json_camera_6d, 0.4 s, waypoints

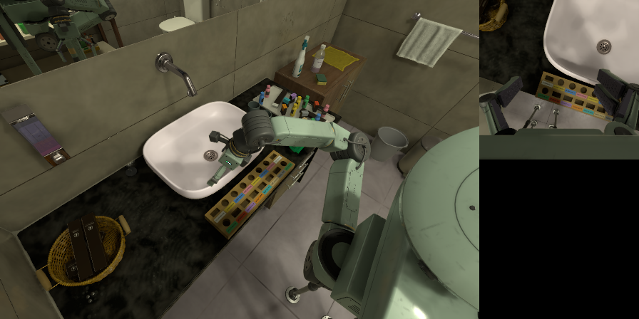R -68 28 716, -45 41 79, 38 -72 59, 120. Base. Camera 864, 7 -62 -78
{"arm": {"position": [-0.068, 0.028, 0.716], "rotation": [-0.810, -0.562, -0.169, 0.376, -0.718, 0.586], "gripper": 0.120}, "base": [0.000, 0.000, 0.000]}

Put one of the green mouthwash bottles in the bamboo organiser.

{"arm": {"position": [-0.045, 0.012, 0.718], "rotation": [-0.797, -0.585, -0.149, 0.405, -0.701, 0.587], "gripper": 0.120}, "base": [0.000, 0.000, 0.000]}
